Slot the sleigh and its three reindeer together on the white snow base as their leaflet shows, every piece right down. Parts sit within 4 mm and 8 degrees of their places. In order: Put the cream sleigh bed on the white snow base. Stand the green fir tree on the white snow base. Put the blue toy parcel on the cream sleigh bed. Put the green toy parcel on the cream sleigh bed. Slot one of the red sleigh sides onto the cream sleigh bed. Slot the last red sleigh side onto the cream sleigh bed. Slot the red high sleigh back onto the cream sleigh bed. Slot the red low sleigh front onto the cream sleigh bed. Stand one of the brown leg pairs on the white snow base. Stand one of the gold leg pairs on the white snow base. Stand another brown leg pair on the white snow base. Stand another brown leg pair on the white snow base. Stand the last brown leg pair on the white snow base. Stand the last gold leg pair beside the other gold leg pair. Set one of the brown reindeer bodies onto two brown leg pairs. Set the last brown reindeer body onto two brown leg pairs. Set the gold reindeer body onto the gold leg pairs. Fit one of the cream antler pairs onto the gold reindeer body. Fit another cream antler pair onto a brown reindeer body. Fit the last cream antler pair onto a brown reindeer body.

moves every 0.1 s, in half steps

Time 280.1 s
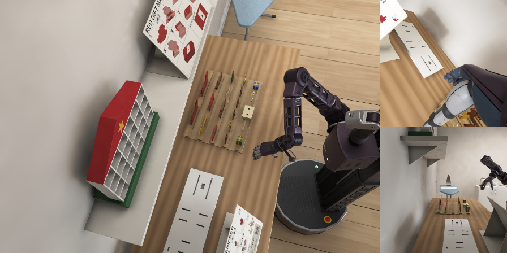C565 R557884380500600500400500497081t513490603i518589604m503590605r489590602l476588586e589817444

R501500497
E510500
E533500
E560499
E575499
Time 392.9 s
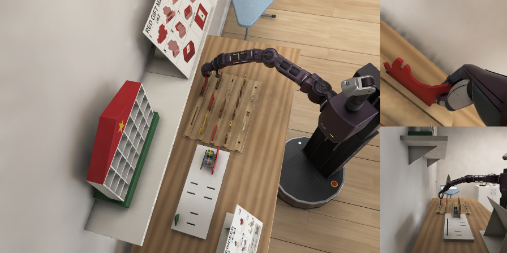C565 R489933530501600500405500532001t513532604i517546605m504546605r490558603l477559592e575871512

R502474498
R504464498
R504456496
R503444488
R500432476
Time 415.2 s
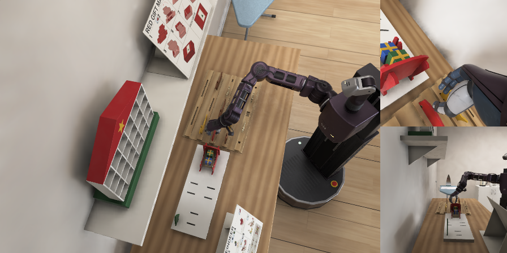C565 R496924431500600500400500506023t512521604i518557605m504557605r490558603l477559592e556860483

R506548526500548498500e491516479
R505546518500532500500e493514482
R502528508500516500500
R502512502500506500500
hold
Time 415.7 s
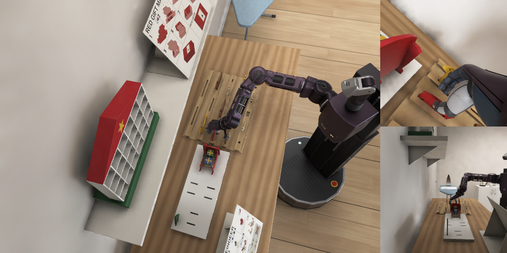C565 R496933435501600499405501531023t512521604i518557605m504557605r490558603l477559592e555863480

hold
hold
R500512498
R498526498
R500530500
R502526500
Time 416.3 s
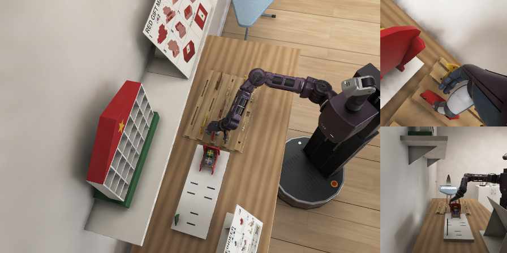C565 R496937435500600500405501531023t512521604i518557605m504557605r490558603l477559592e554865479

R504516500
hold
hold
R502498500
hold
Rt501511501i500492501m500491501
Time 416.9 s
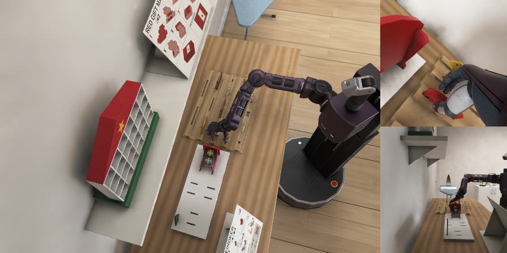C565 R496940435500600500405501531022t512522604i518557605m504556605r490558603l477559592e554866478

hold
Ri500492500m500491500
Ri500494499
Rt500502499m500497499
Rt500504498m500496498
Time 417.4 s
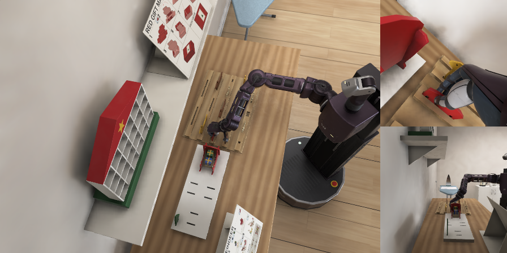C565 R496940435500600500405501531004t513531605i518547606m504547606r490558603l477559592e554866478

Rt500506498i499496499m500495498
Rt499508497i499495499m500494497
Rt499509497i499494498
Rt499512496i499494498
Rt500514495i499494498
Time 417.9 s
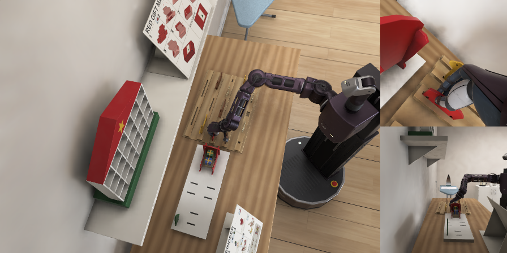C565 R496940435500600500405501531002t512531604i517546606m503546605r490558603l477559592e554866478

hold
hold
R502486500
R502474500
R502460500
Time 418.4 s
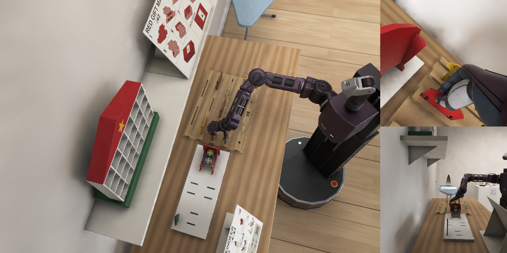C565 R496937435500600500405500531001t512532604i516546606m503546605r490558603l477559592e554865479

R504450498
R506428498e507466514
R514410495500494500500e511458521
R545408489500474500500e523456545
R581420483500454500500e532474566
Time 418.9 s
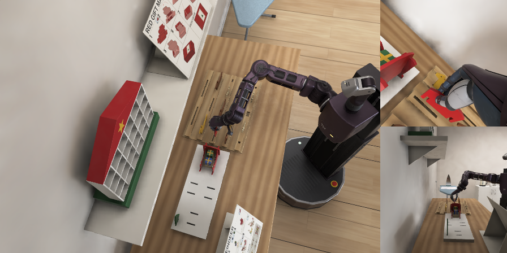C565 R502917433500600499402500520001t512532604i516546606m503546605r490558603l477559592e557857485

R611450477502438500500e537490574
R627484472502430498500e536506570
R634508468500426498500e534516560
R632520468500426498500
R626524470500430498500
